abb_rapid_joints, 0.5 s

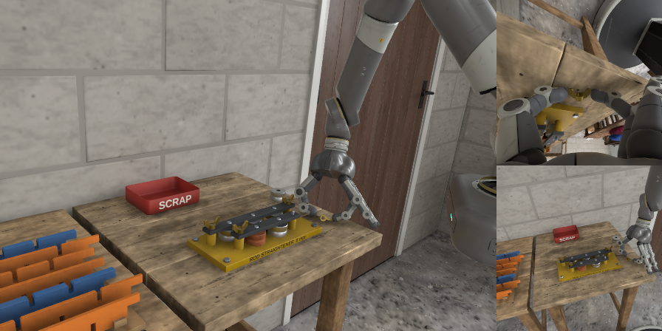R joints 3 33 -27 126 32 54 102, 427 -99 6, -3 35 -94, -100 4 5, 39, tips 0 -32 158, 30 122 159, 0 30 160, -30 124 157. Torso joints 707. Base. Camera 271 875 436, 34 -89 -30, -92 -38 7
MoveAbsJ [3.0,33.0,-27.4,126.1,31.6,54.3,101.5], vmax, fine, tool0;
g_MoveTo 38.6;
Set_thumb [0.0,-32.1,157.5];
Set_index [30.3,122.1,159.4];
Set_middle [0.0,29.8,160.1];
Set_ring [-30.3,124.3,157.3];
Set_torso [707.0];
Set_base [0.0,0.0,0.0];

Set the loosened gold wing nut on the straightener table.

MoveAbsJ [3.0,33.2,-27.4,126.1,31.5,54.3,101.6], vmax, fine, tool0;
g_MoveTo 17.5;
Set_thumb [0.0,-28.2,156.7];
Set_index [30.3,119.2,162.1];
Set_middle [0.0,22.2,157.6];
Set_ring [-30.3,117.3,163.3];
